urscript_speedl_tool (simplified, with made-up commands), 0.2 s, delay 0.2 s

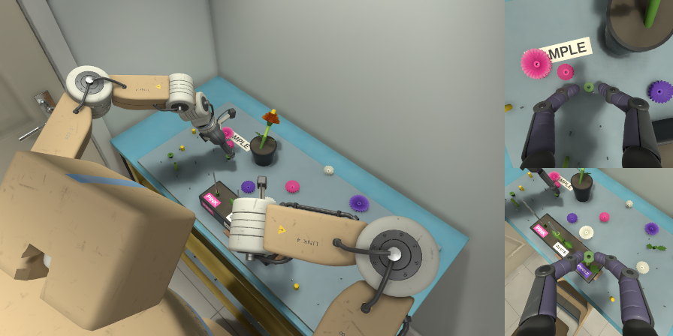R 2 724 455, 7 77 64, 99 0 -11, 13, tips 0 -15 146, 0 14 147. L -111 863 773, 29 94 19, 56 0 -83, 28, tips 0 22 146, 0 -22 146. Base. Camera 917, -3 78 63, 100 4 0

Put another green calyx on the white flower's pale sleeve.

right: speedl(in_tool([-0.020, -0.004, 0.022, 0.00, 0.00, 0.00]), a=5)
right: rq_move(255)
right: set_thumb([0.000, 0.000, 0.000])
right: set_index([0.000, 0.000, 0.000])
left: speedl(in_tool([-0.015, 0.001, 0.038, 0.00, 0.00, 0.00]), a=5)
left: rq_move(199)
left: set_thumb([0.000, 0.000, 0.000])
left: set_index([0.000, 0.000, 0.000])
set_base([0.000, 0.000, 0.00])
